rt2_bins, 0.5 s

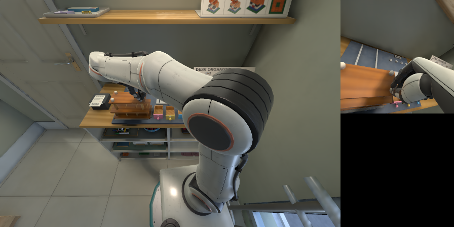R 539 266 201, 1 0 -100, 81 -59 1, 0, tips 22 61 176, 34 77 178, 9 74 177, -14 58 89, -31 56 80. Base. Camera 15 147 655, 64 -8 -77, -12 -99 0

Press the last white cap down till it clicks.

0 129 122 146 128 127 131 255 128 122 129 129 133 129 128 131 129 128 128 129 128 128 129 128 128 128
